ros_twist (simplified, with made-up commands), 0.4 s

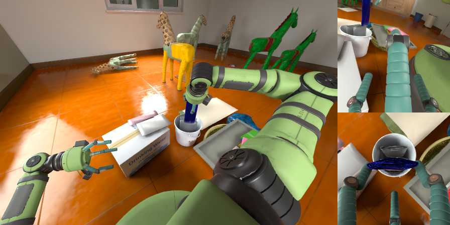R 371 -465 374, 34 -42 -84, -42 -87 27, 73. L 438 -67 303, -49 -87 -6, -65 32 69, 90. Head -43 39. Camera 112 -58 703, 56 -53 -63, -68 -73 0

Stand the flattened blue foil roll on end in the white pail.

right_twist: {linear: {x: 0.005, y: -0.003, z: -0.104}, angular: {x: 0.00, y: 0.00, z: -0.02}}
right_gripper: {position: 0.070}
left_twist: {linear: {x: 0.000, y: 0.000, z: 0.000}, angular: {x: 0.00, y: 0.00, z: 0.00}}
left_gripper: {position: 0.090}
head: {pan: 0.00, tilt: 0.00}
